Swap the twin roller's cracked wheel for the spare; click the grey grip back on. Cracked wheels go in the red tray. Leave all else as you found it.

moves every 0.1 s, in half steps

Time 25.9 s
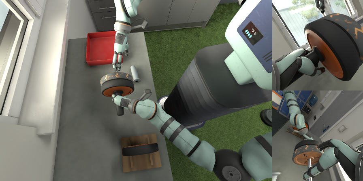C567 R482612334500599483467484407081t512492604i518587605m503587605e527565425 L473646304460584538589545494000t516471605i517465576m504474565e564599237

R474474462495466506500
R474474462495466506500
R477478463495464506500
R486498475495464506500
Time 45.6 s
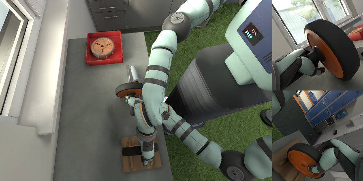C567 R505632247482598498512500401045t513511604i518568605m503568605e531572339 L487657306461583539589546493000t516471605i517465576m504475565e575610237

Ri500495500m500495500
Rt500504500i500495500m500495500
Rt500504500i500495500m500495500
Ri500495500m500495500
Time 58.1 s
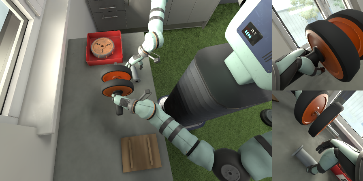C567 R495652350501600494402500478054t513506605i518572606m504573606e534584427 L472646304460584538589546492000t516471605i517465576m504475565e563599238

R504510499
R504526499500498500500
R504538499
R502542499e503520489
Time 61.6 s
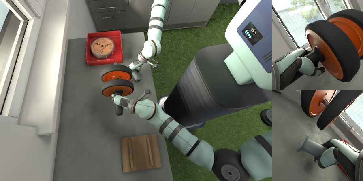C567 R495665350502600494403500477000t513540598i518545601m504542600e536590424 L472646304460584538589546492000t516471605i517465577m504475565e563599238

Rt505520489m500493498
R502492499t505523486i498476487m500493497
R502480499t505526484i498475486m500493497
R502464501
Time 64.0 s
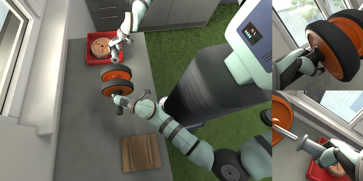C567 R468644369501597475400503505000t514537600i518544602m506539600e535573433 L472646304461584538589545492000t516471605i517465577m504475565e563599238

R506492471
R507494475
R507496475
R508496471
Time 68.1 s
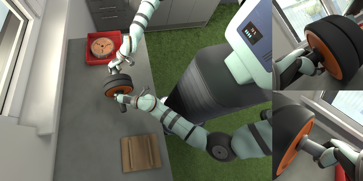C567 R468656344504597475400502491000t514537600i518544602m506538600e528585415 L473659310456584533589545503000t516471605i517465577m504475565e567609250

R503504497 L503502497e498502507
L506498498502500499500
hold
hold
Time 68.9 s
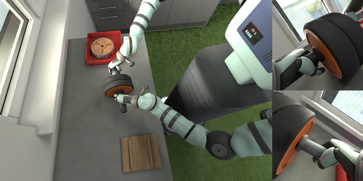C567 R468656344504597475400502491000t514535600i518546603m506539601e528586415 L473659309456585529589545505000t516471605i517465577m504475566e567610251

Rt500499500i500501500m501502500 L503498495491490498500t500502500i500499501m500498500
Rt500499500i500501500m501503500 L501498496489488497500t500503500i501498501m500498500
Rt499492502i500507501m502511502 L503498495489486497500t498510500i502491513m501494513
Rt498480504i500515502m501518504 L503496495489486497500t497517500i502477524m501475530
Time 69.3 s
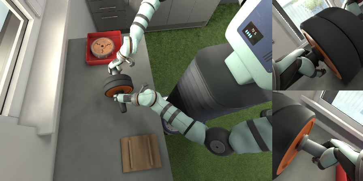C567 R468656343504597475400502492006t514530601i519551604m507546601e528586415 L473660308456588517590543510001t515478605i518459586m504471575e566610254

Rt499475503i501520502m499519504 L502498493487486498500t497519500i501470523m499454534
Rt500477502i500521501m500521503 L502498493487486498500t498518499i500466514m499464521
Rm498518502 L503498495491488498500i499476505m499475507
Ri499507500m498513500 L503498497493492498500m500488502
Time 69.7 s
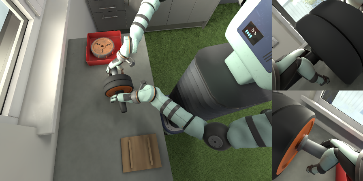C567 R468656344504597475400502492055t513505604i519574605m506571606e528586415 L473660307456590506589542515060t513498605i518421606m503429604e566611258

Rm497507500 Li499497500
Ri499501500 Li500501499m500496501
Li500503499m500498500
Rt500499500
L503494497m500499500
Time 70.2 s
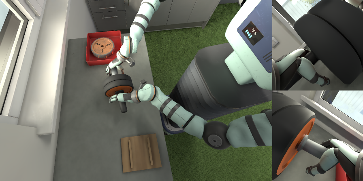C567 R468656344504597475400502492059t513503604i518575605m503575605e528586415 L473660306457590505590542515064t513499604i518422605m503423605e566611259

R502484501 L508482498
R501468504 L515470495e503500480
R502452508 L524454495e506500471
R500440513 L529440493e511502467
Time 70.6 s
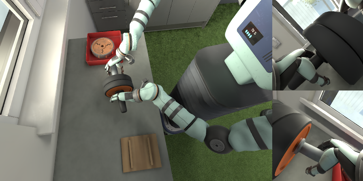C567 R468651345504597475400502492060t513503604i518575605m503575605e527583417 L476654306457590505590542515064t513499604i518423605m503423605e568612255

R497430520e492450523 L530430487e513502465
R497422526 L527426479500498500500e510498464
R495420531 L522420468e507492460
R491424534 L516418462e505486459
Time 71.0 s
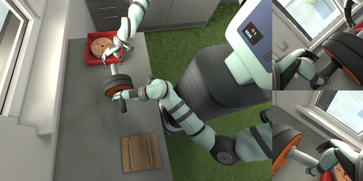C567 R467635350504597475400502492060t513503604i518575605m503575605e527571424 L481639301457590504589542516064t513499604i518423605m503423605e570611246

R493442527 L511436467
R499462517 L506458479
R500480506 L503478489
hold
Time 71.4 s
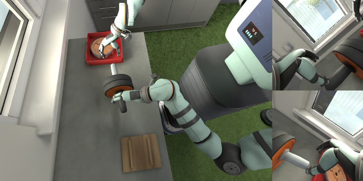C567 R466626355504597475400502492060t513503604i518575605m503575605e528565427 L482629297457590504589542516064t513499604i518423605m503423605e571609242

R502496499
hold
hold
hold
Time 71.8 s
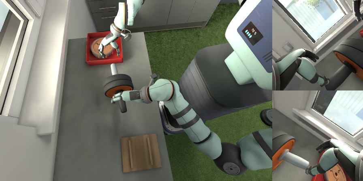C567 R466626355504597475400502492060t513503604i518575605m503575605e528565427 L482629297457590504589542516064t513499604i518423605m503423605e571609242

hold
hold
hold
hold
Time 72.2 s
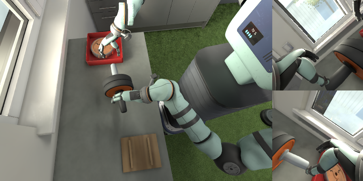C567 R466626355504597475400502492060t513503604i518575605m503575605e528565427 L482629297457590504589542516064t513499604i518423605m503423605e571609242

done
